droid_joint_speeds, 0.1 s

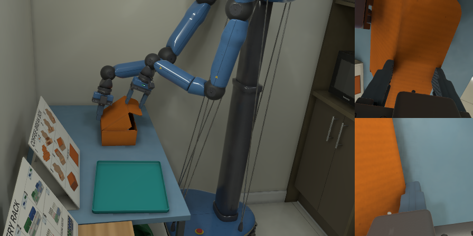R joints -14 26 58 10 -69 -79, 616 -47 875, 21 21 -95, 98 -2 21, 0. L joints -37 3 106 -12 -93 -55, 453 -2 968, 35 1 -94, -94 -1 -35, 61. Torso joints 804. Base. Camera 720 1686 1648, -26 -88 -40, -97 24 9

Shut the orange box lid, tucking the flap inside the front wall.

[0.00, 0.03, -0.06, 0.00, 0.02, -0.01, 1.00, 0.04, 0.00, -0.26, -0.10, 0.41, 0.02, 0.32, 0.000, 0.000, 0.000, 0.00]
